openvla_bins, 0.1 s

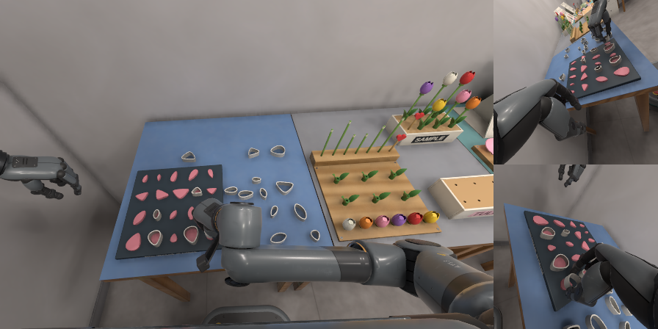R -97 173 579, -1 62 78, -69 -58 44, 13, tips 17 25 123, 25 65 125, 6 45 65, -13 42 58. L -476 72 579, 0 61 79, -88 37 -29, 14, tips 16 -25 124, 25 -67 125, 6 -44 74, -13 -40 67. Base. Head -2 52. Camera 618, 0 -61 -79

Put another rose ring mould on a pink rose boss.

127 130 130 130 131 132 0 128 128 128 128 128 128 128 128 128 128 128 128 128 128 128 128 128 128 38 128 128 128 128 128 128 128 128 128 128 128 128 128 128 128 128 128
